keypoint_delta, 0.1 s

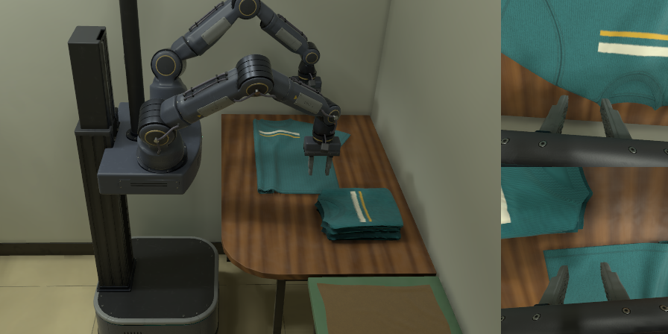R 258 1075 1546, 0 100 0, -100 0 -3, 44. L 242 1077 1983, 0 100 3, -100 0 -3, 44. Base. Camera 1163, 2 57 82, 100 -3 0

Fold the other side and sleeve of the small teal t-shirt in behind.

R500525501500500501500500501 L499525505501500501501500501 B500500500
